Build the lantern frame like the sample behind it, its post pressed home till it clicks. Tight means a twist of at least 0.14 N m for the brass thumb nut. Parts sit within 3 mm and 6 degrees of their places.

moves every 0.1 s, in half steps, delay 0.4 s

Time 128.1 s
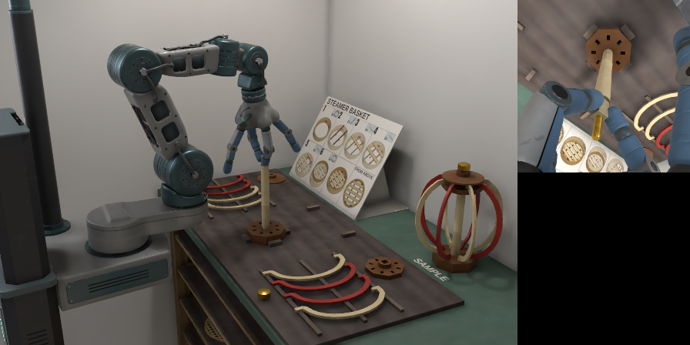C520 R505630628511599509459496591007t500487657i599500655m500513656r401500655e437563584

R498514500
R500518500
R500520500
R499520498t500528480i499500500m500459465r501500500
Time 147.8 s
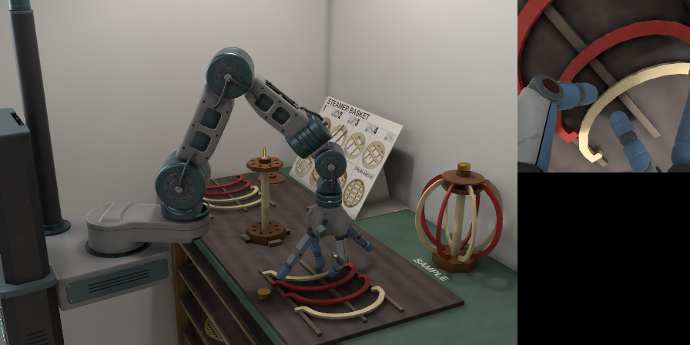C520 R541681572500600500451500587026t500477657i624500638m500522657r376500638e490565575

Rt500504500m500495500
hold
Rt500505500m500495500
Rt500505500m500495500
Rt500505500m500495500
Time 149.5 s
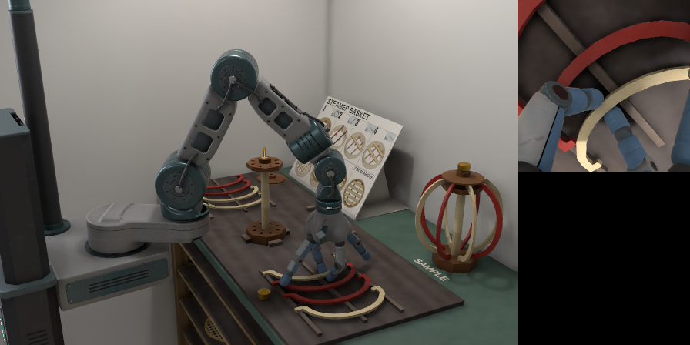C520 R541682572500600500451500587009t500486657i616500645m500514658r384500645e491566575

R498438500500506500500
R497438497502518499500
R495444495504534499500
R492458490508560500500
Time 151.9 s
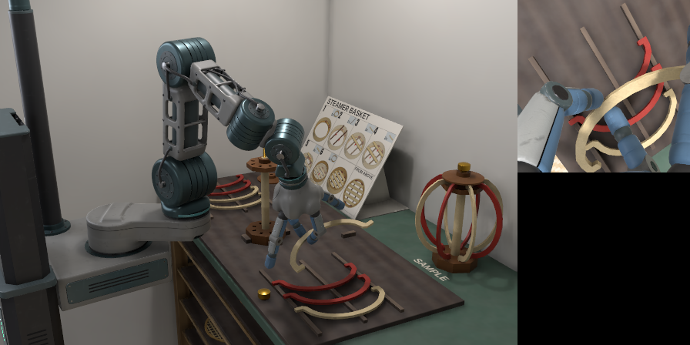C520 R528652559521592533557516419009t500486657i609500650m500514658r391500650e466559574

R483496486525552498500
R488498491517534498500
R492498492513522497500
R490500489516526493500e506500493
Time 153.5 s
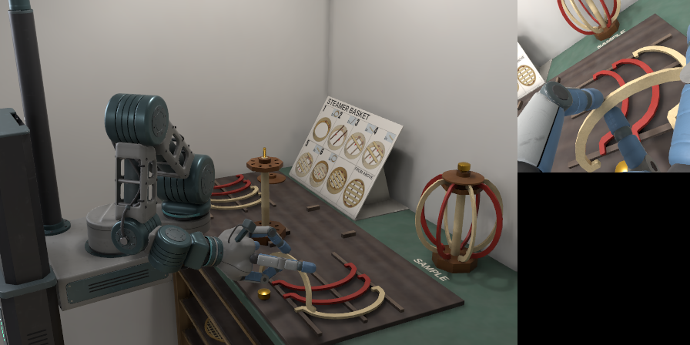C520 R513660546586526544486595471009t500486657i609500650m500514658r391500650e446578533

hold
hold
hold
R498504500500500502500
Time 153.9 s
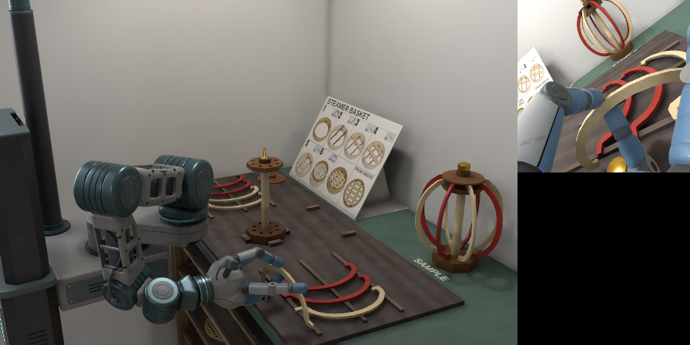C520 R511667545589501546505599489009t500486657i609500650m500514658r391500650e434605515

R498510500
R500512502
R500510500t500503499m500495498
R500506500t500501499m500498499
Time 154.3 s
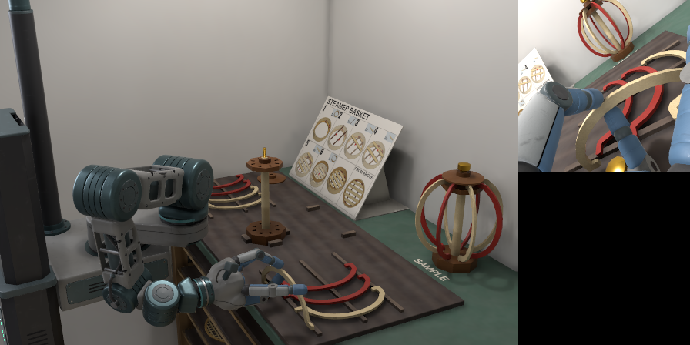C520 R511667545589501546504599489009t500486657i609500650m500514658r391500650e433607514

R500502500498500500500t500499500m500501500
Rt500497500m500503500
Rt500495500m500505500
Rt500485500i507500495m500515500r493500495
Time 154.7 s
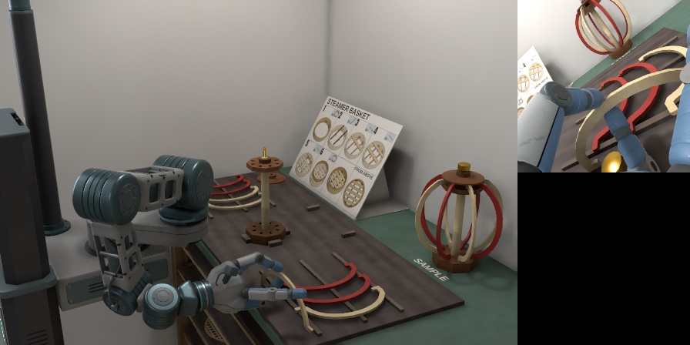C520 R511669545589501546504599489009t500486658i609500650m500514658r391500650e433609514

Rt500487500i511500492m500513500r489500492
Rt500492500i511500491r489500491
Ri508500493r492500493
Ri505500495r495500495
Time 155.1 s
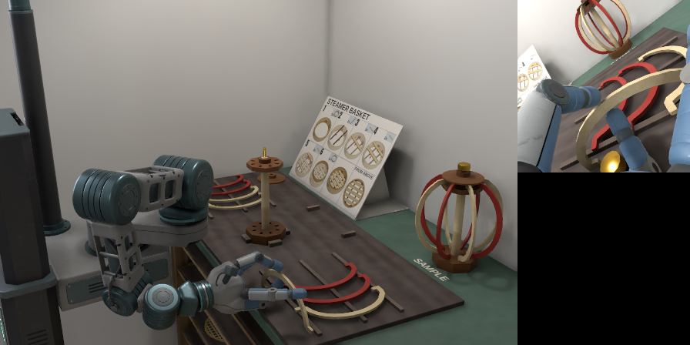C520 R511670545589502546504599488018t500481658i609500650m500518658r391500650e433609514

R500500500500500502500m500502500
R498498500497500512500i502500498r498500498
R496496499493500521500
R496490499485502538500
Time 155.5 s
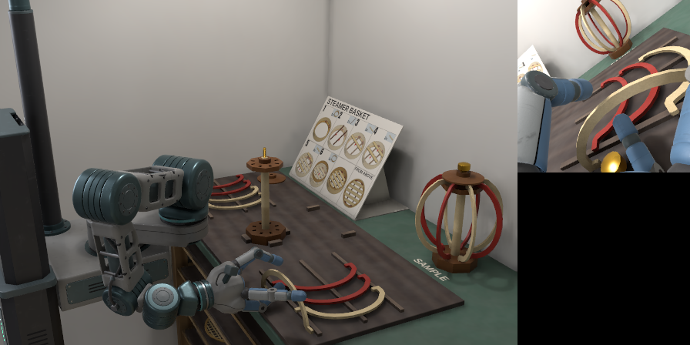C520 R511669545589502546504599488038t500471658i621500641m500528658r379500641e433609514

R496486499478502552500e560356604
R497486503472504559500e578360652
R498486508470506559500e576380674
R501486513468506556500e570408676
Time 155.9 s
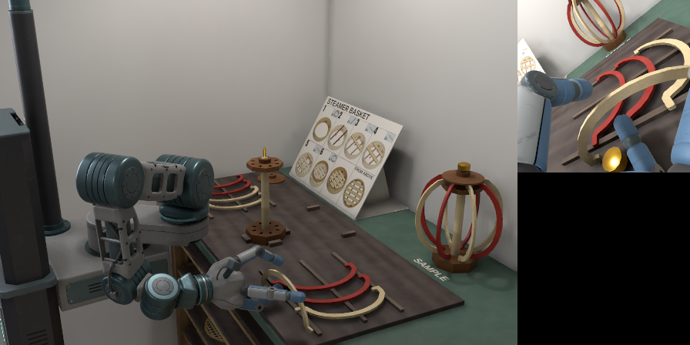C520 R510669545588518545488598483040t500471658i624500638m500530658r376500639e437595520

R501490513470506550500m500499500e552432664
R502494511477506536500e529460622
R502494509484506523500
R502496511482506525500
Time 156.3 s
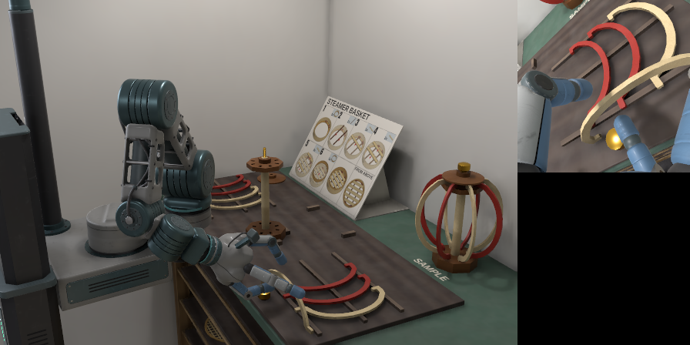C520 R509667546571562533448578466040t500471658i624500638m500530658r376500638e453569554

R502498519476506533500
R499500533465508543500
R495504540458510548500
R489506549455510545500
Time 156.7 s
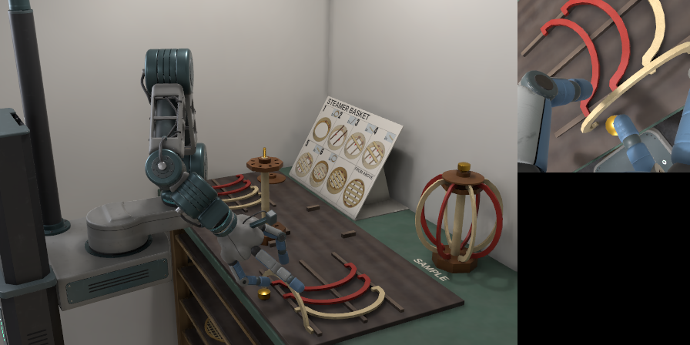C520 R509667548556581520430558459039t500471658i624500638m500529658r376500638e458562577

R484512552456508539500
R487518538466504529500
R494524519479502518500
R499528504490502508500
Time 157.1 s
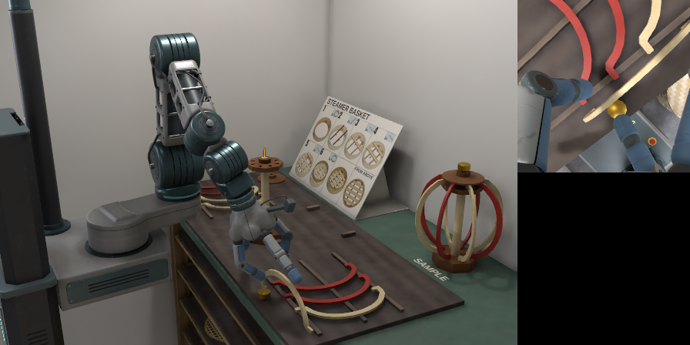C520 R508668554531595497416526453039t500471658i624500638m500529658r376500638e457559597

R500526498497500503500e521510490
R500516498e509510496
Re502506499
hold
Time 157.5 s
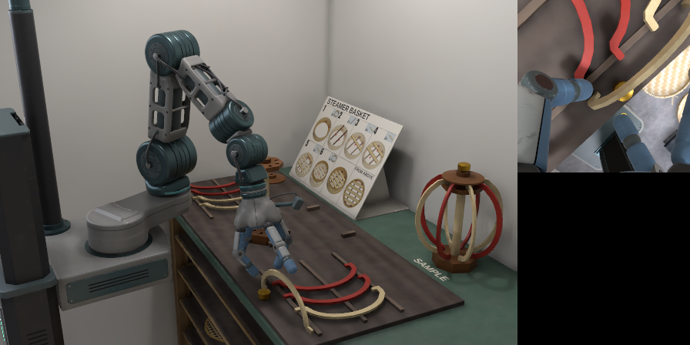C520 R505672560513596476411500454039t500471658i624500638m500529658r376500638e456559607

hold
hold
R498502500t500505500m500494500
R498502500500502500500
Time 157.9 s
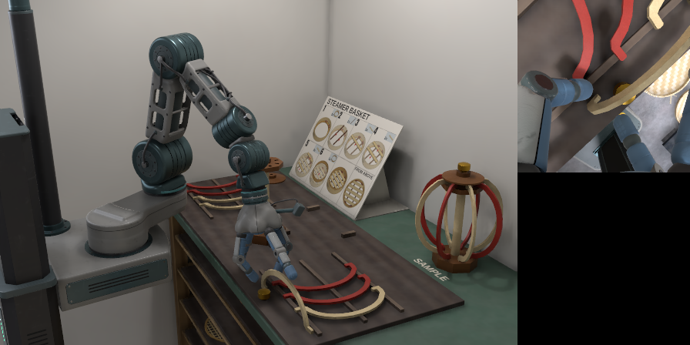C520 R505674560513596476412500453039t500471658i624500638m500529658r376500638e457561606

Rt500505500m500494500
Rt500505500m500494500
Rt500505500m500494500
Rt500505500m500494500
Rt500506500m500494500
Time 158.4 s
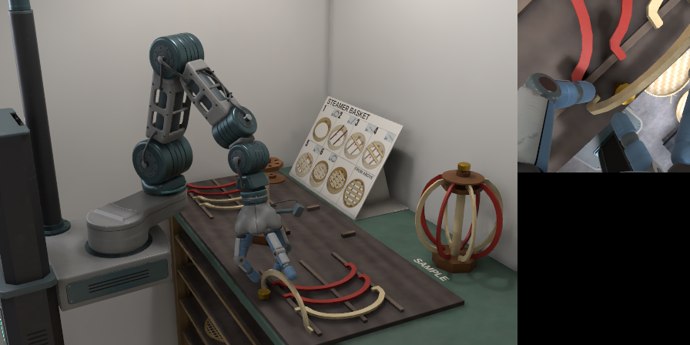C520 R505675559512596476411500454029t500476658i624500638m500524658r376500638e457561606

Rt500506500m500494500
Rt500506500m500494500
Rt500506500m500494500
Rt500506500m500494500
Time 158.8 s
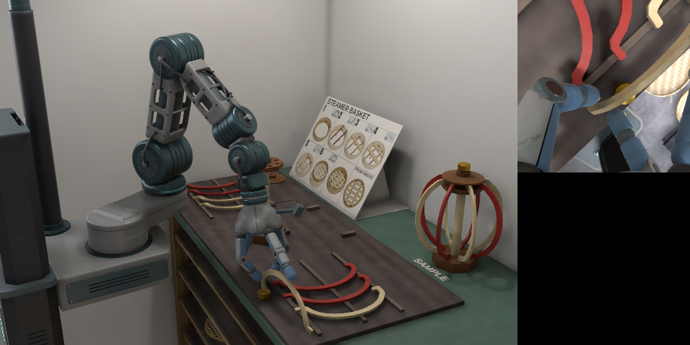C520 R505675560512596476411500454018t500481658i624500638m500518658r376500638e457561606

Rt500506500m500494500
Rt500503498m500495497
R500500500t500505496i497500502m500490494r503500502
Rt500506495i493500506m500489492r507500506
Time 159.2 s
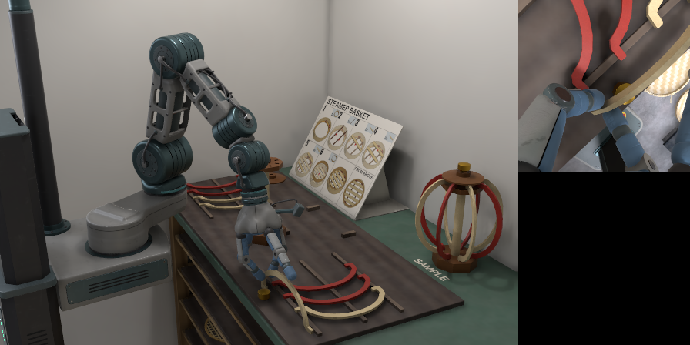C520 R505675560512596476411500454003t500489658i624500638m500511659r376500638e457561606

Rt500507496m500488493
Ri493500505m500489494r507500505
Rt500507497i493500505r507500505
Ri493500505r507500505
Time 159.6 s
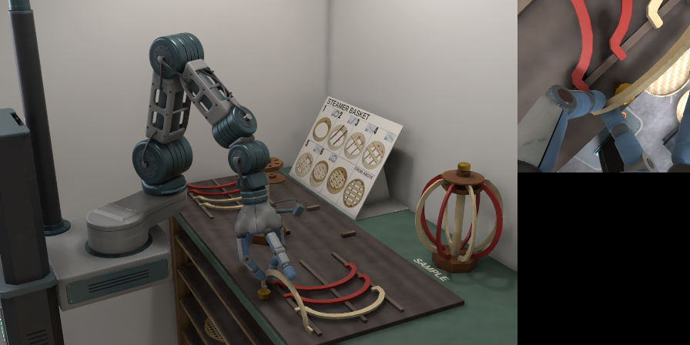C520 R505675560512596476411500454001t500489658i622500640m500510658r378500640e457561606

R500498500i493500505r507500505
R500488502502498500500i493500505r507500505
R501474504505498503500i493500505r507500504
R504448507511498507500i493500505r507500504
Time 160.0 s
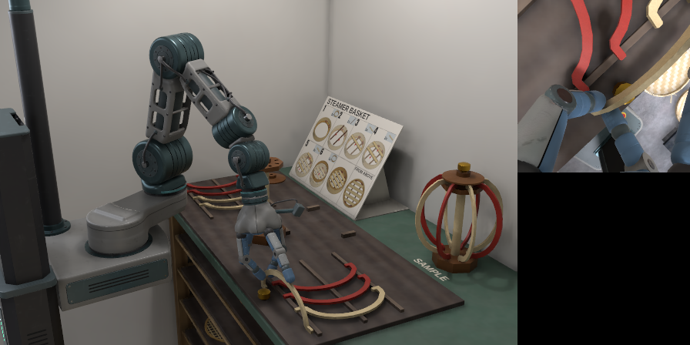C520 R505675560512596476411500454001t500490657i614500646m500510658r386500646e457561606

R506426510516496510500i493500504r506500503
R507412514518492512500r506500503
R508406518518488512500
R512408529518476512500i496500502r504500502
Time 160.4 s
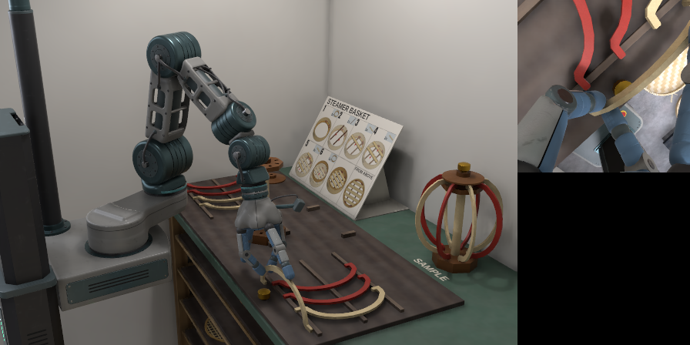C520 R505669561511597479412500453001t500490657i608500651m500510658r396500652e454560608

R515416542516460512500
R518430562512440511500i495500502
R523442577508420508500
R525458588505406505500
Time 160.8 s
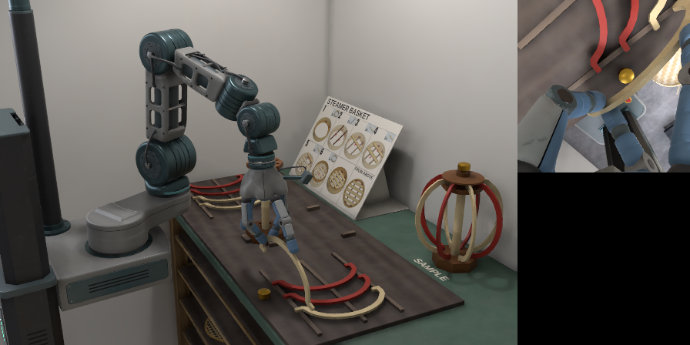C520 R507649565504600492417499444001t500490657i603500653m500510658r401500655e450559610

R526470592503402503500
R527476597502400500500
R528476599502400500500
R531472604502402500500
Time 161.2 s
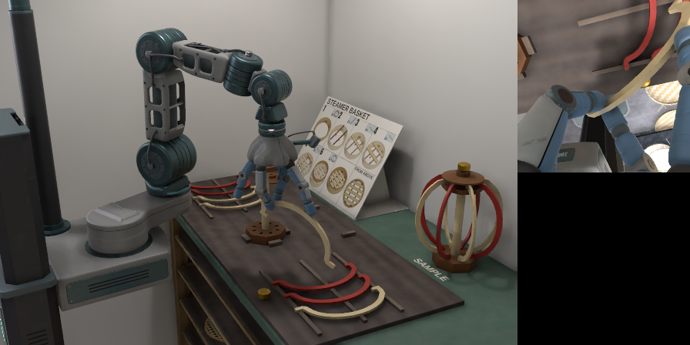C520 R512637581500600499459499409001t500490657i599500655m500510658r403500656e448558612

R532470610502404500500
R531464614502412500500
R531460612502422499500
R529462603502432499500e529506523
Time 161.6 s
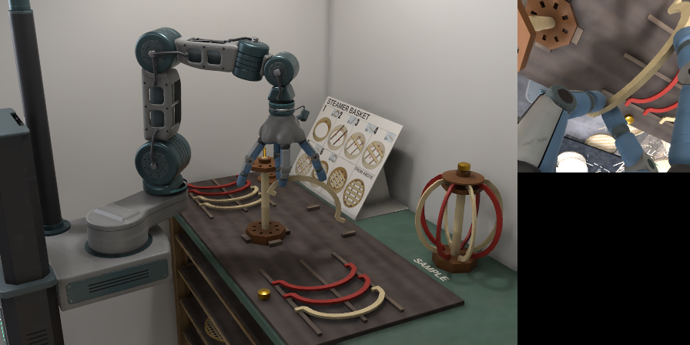C520 R517632599499600499522499403001t500490657i598500655m500510658r403500656e447558614

R520464591500442500500e529508525
R502470570500456500500
R485476548502470500500
R467480527502480499500
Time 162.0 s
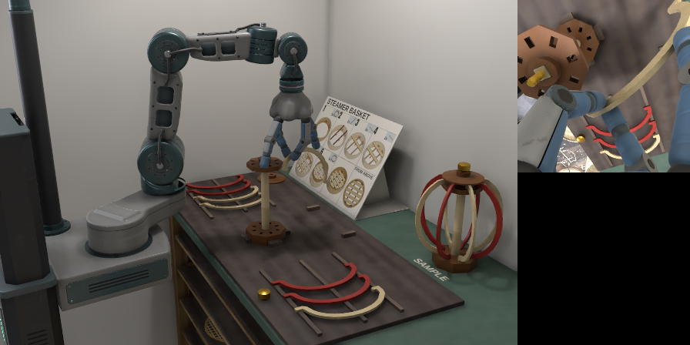C520 R525623626500600500579500439001t500490657i598500655m500510658r403500656e453559618

R457486517500488498500
R463498510500494500500
R474506506
R483512504
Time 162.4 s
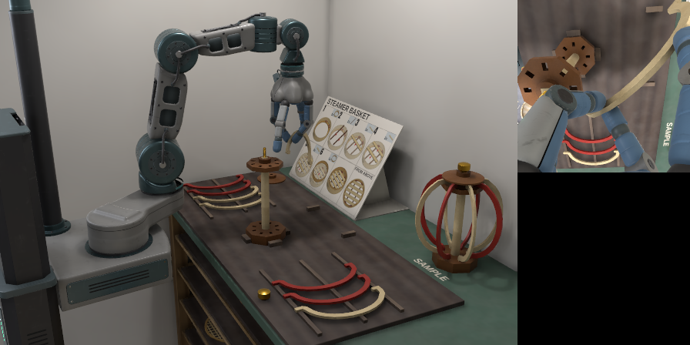C520 R523618637500600500592500460001t500490657i598500655m500510658r403500656e454560620

R485514503
R487516501
R491518504
R496514509500498500500
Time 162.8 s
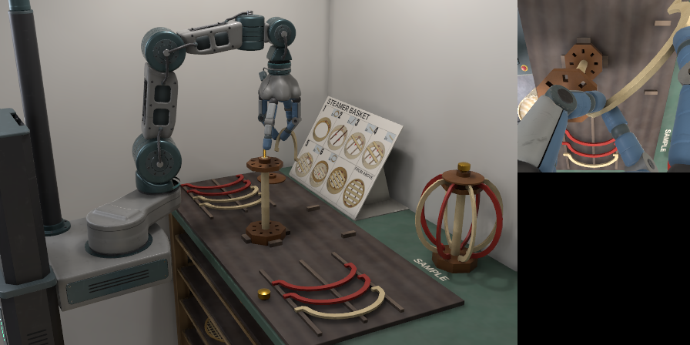C520 R516619639500600500593500464001t500490657i598500655m500510658r403500656e446559621

R503510515
R505510515
R505510514
R506510512
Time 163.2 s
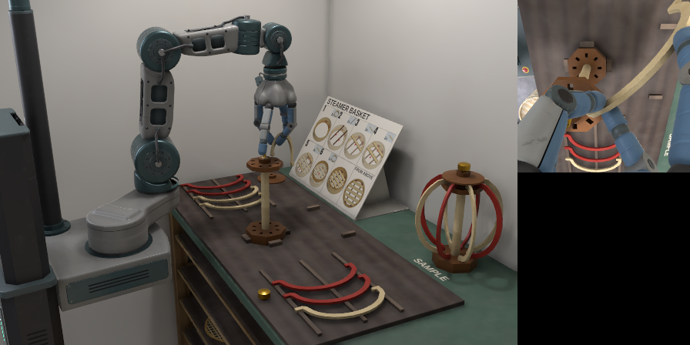C520 R514622641500600500593500464001t500490657i598500655m500510658r403500656e445559621

R506512510
R504514509
R502514509
R503510507
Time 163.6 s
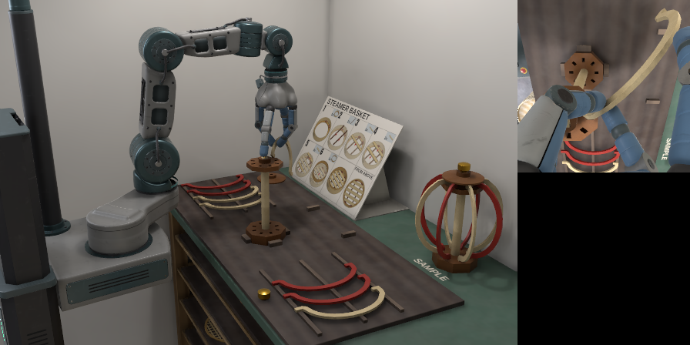C520 R515624643500600500594500465001t500490657i598500655m500510658r403500656e446559622

R501504502
hold
hold
R499504498502500499500t500505498m500490495r499500499
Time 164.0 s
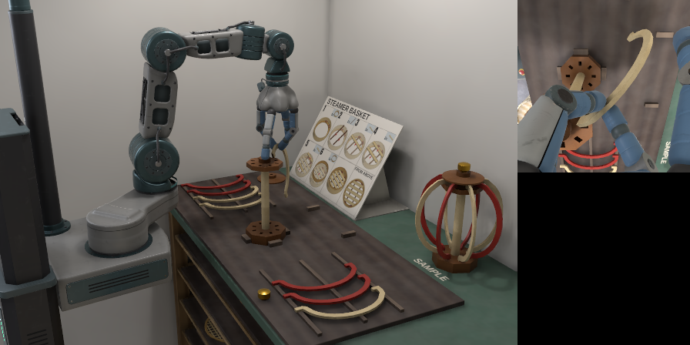C520 R516627645500600500594500465001t500490657i598500655m500510658r403500656e447559623

R497508495505500497500i503500499m500491496r496500498
R497510495507502497500t500504498i506500497m500492496r493500496
R498510500506500499500t500504498i508500496m500493497r492500496
R502512500506500499500i508500496r492500495
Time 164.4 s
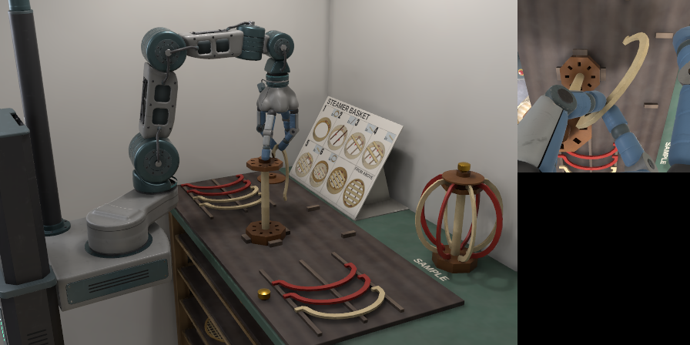C520 R516627645500600500594500465001t500490657i598500655m500510658r403500656e447559623

R502510500507500497500i507500496r493500496
R500500500t500503499i506500496m500493497r494500496
R498492500i505500497m500494497r495500497
R498490500498500501500i504500497r496500497
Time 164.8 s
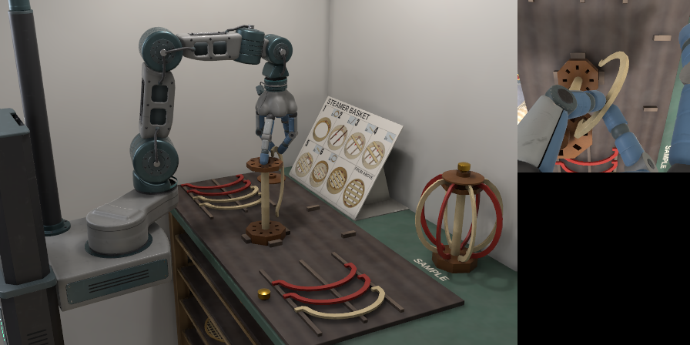C520 R515630645502600505593500464002t500489658i606500652m500510658r395500652e446559621

R498490500495500503500i503500498r496500498
R498494501491500504500i502500498
R496500501486500505500r498500499
R493502503485500505500r498500498
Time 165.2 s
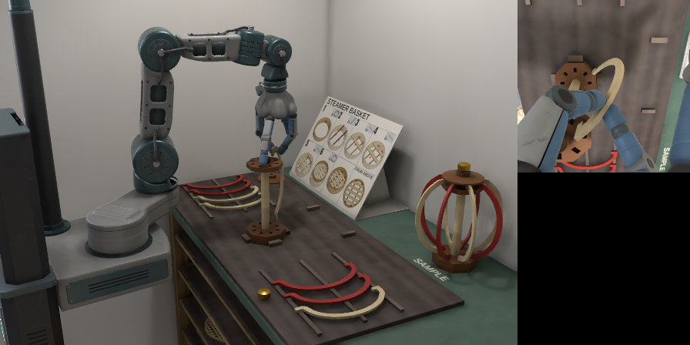C520 R515629645503600506593500464002t500489658i612500648m500510658r389500648e445559621

R491502504485500505500i501500499r496500497
R491500502487500503500
R494502501491500502500r501500500
Ri501500500r500500499
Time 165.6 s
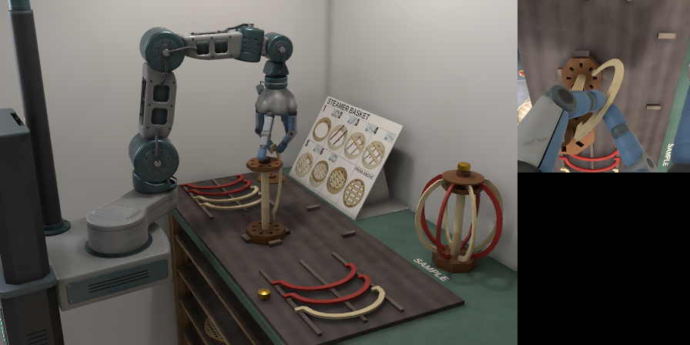C520 R514628645499600499593500464002t500489658i614500646m500510658r385500646e446559622

R500502500498500501500
Rr501500501
Ri501500499
Ri503500497
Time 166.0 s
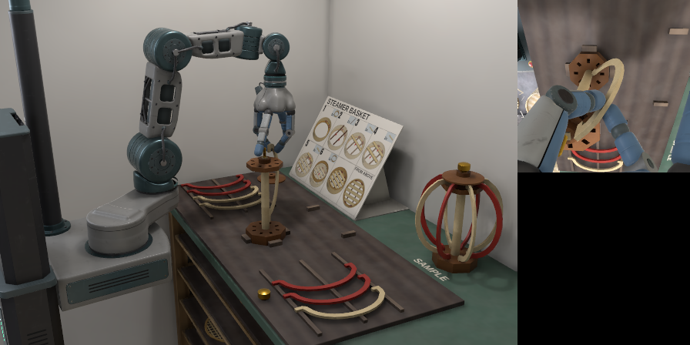C520 R513628645497600491593500464002t500489658i615500645m500510658r383500644e449560625

hold
hold
hold
R500500500502500500500
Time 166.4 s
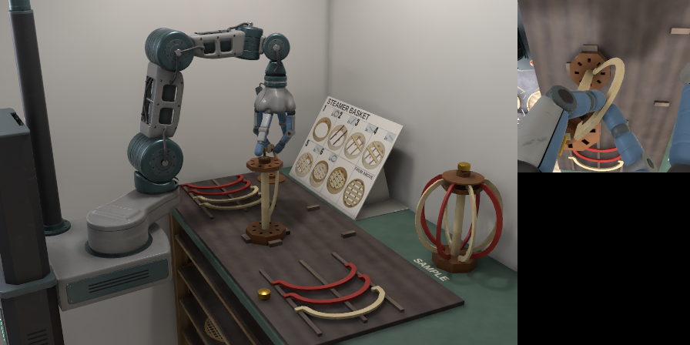C520 R513628645496599491593500464002t500489658i616500645m500510658r384500645e450560626

R500502500504500499500
R500502500504500499500
R500502500506500499500
R502502500506500499500
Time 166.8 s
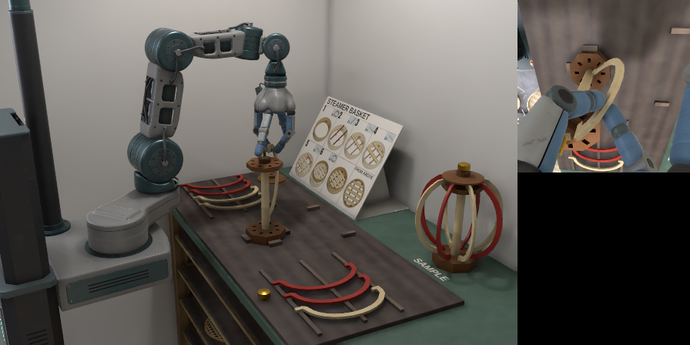C520 R513628645496600491593500464002t500489658i619500643m500510658r384500645e450560626

R502502499504500499500
R500502500
hold
hold
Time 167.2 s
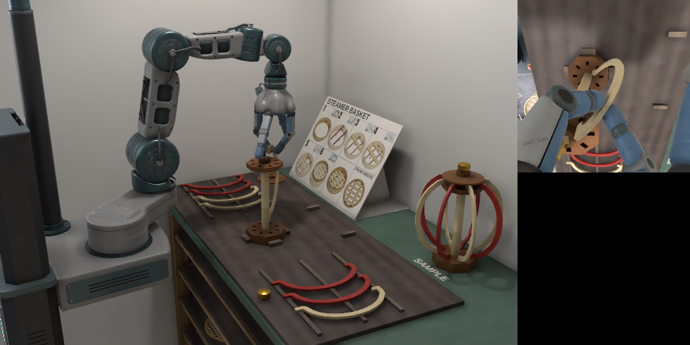C520 R513629645497600495593501464002t500489658i619500643m500510658r384500645e448560625

hold
hold
hold
hold
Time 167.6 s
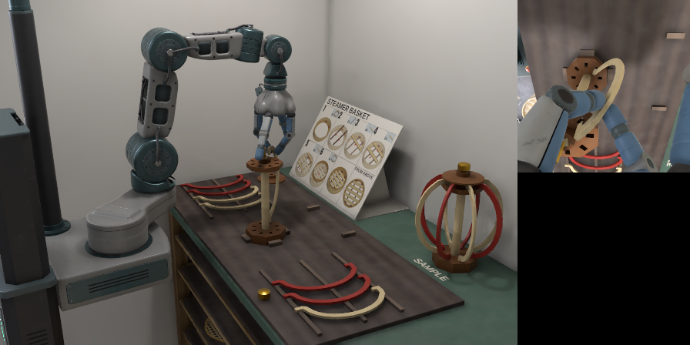C520 R513629646497600496593501464002t500489658i619500643m500510658r384500645e447560625

R501500502
hold
R501500504
R501498504
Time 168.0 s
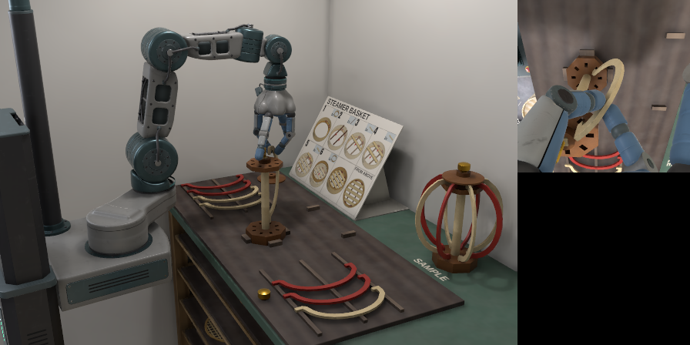C520 R513629646497600496593501464002t500489658i619500643m500510658r384500645e447560625

hold
R502500500
hold
R500504500
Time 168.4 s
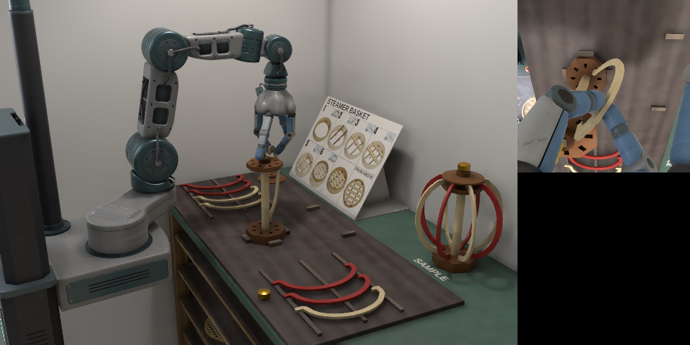C520 R513629646497600496593501464002t500489658i619500643m500510658r384500645e448560625

R500508500
R500508500
R500508500
hold
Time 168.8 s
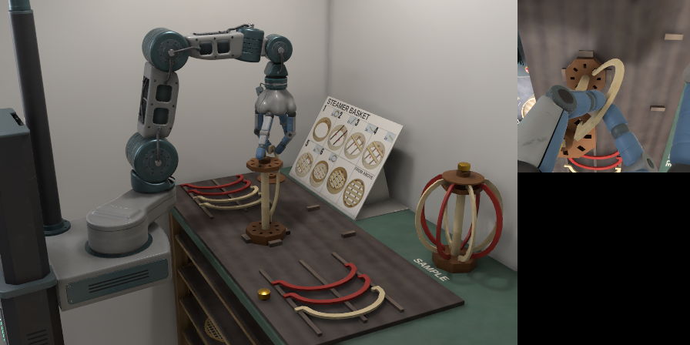C520 R514629646497600496593501464002t500489658i619500643m500510658r384500645e448560625

hold
R499500496
R498498491
R498498489t500504498m500495498
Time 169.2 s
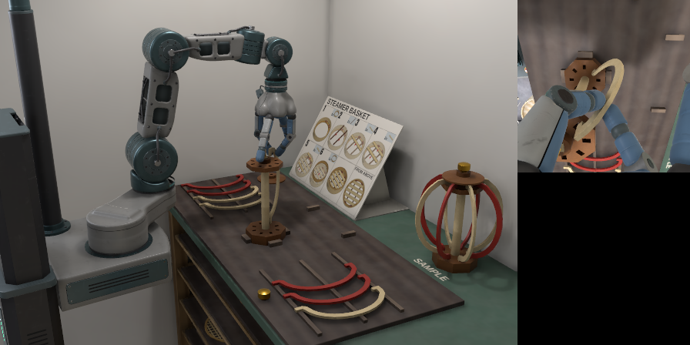C520 R514631647497600496593501464002t500489658i619500643m500510658r384500645e448560625

R498498489
hold
hold
R500500500
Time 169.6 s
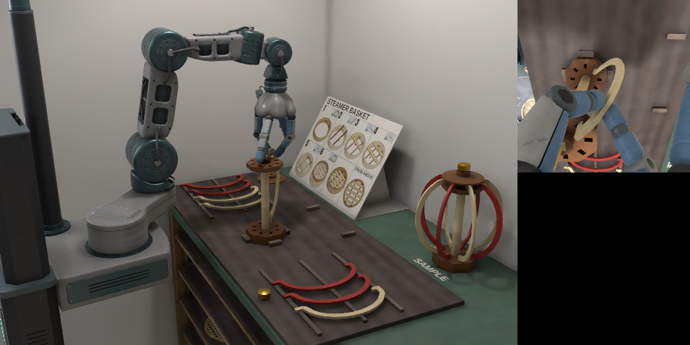C520 R513631645497600496593501464002t500489658i619500643m500510658r384500645e447560625

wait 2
R500502500
R498504500
R498506500
R500506500
R500504500
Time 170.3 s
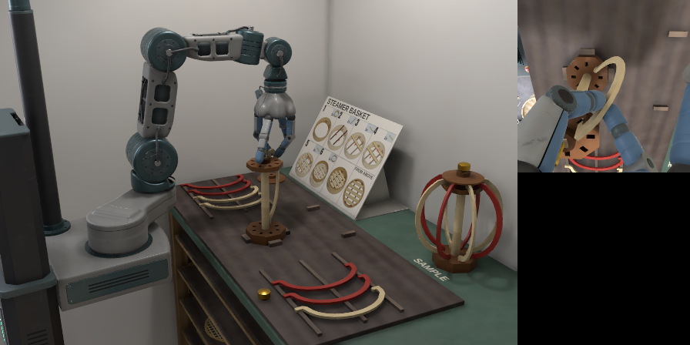C520 R513631644497600496593501464002t500489658i619500643m500511659r384500645e447560624

hold
hold
R500504500
R500508500t500503499m500496498
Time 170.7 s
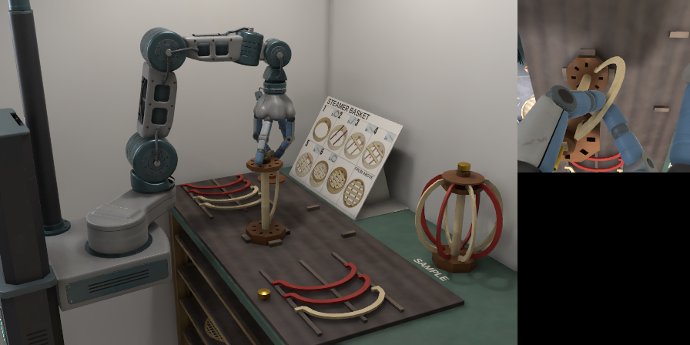C520 R513632644497600496593501464002t500489658i619500643m500511659r384500645e447560624

Rt500501499m500499499
Rt500499500m500501500
Rt500497500m500503500
Rt500495500m500505500
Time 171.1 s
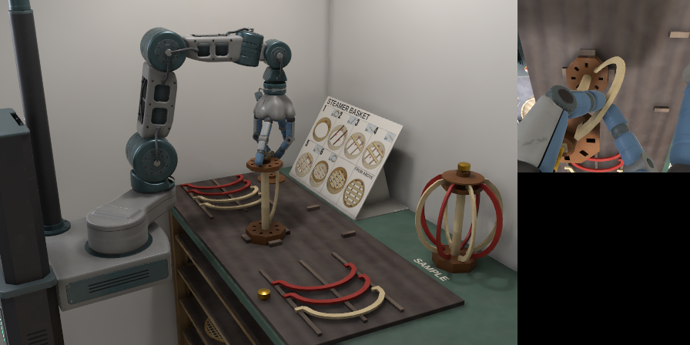C520 R513633644497600496593501464002t500489658i619500643m500511659r384500645e447560624

Rt500488499i502500498m500513499r496500497
Rt500491499i504500497m500510499r494500495
Ri504500496r494500495
Rm500502499r495500496
Ri502500498r497500497
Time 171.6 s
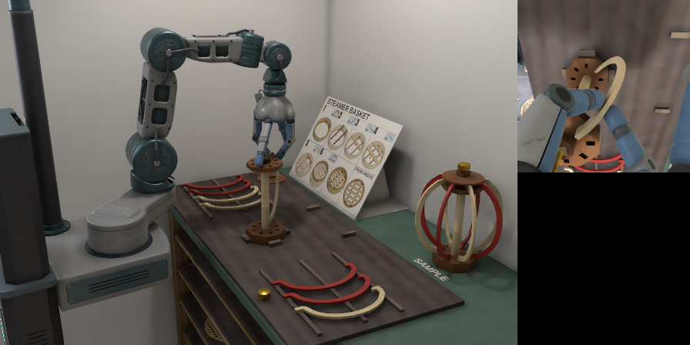C520 R513633644497600496593501464010t500485658i619500643m500515659r384500645e447560624

hold
R500488500502500499500r499500499
R500472498505500497500
R499452498508500494500
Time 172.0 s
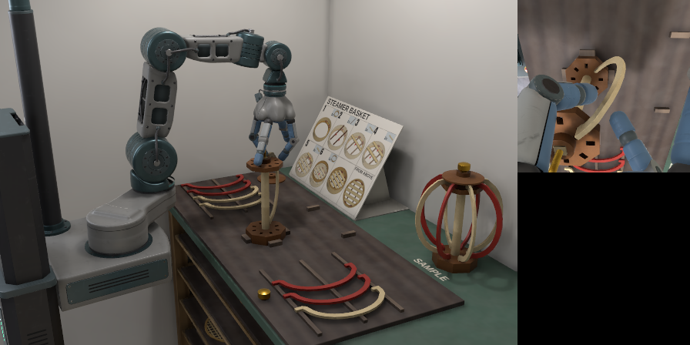C520 R513633644497600496593501464026t500477657i623500639m500523657r377500639e447560624

R499440496508500492500e473496492
R503444488506494491500
R509458478506484493500
R521478456503468497500
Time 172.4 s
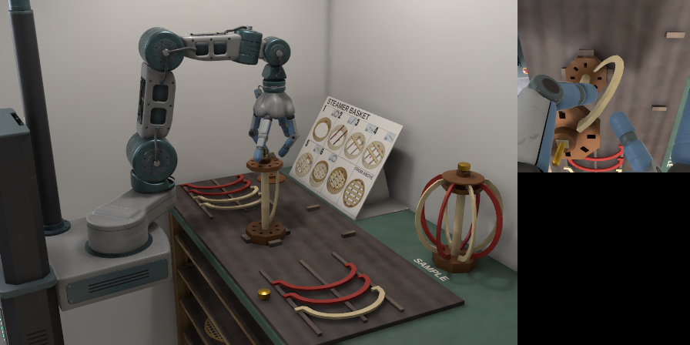C520 R513629644499600498593500464027t500477657i624500638m500523657r376500638e446559624

R530492431499452498500
R537502410496434501500
R545506395496424501500
R552510385496418501500
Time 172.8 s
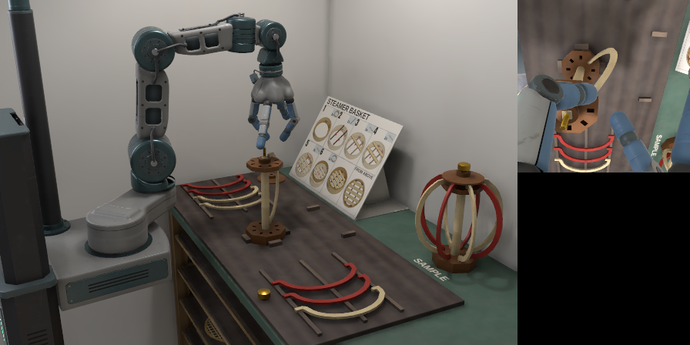C520 R515618639505600503597496476027t500477657i624500638m500523657r376500638e442558620

R550512382495414503500
R550516384495412503500
R550524384496410501500
R549538388496410499500e559508469
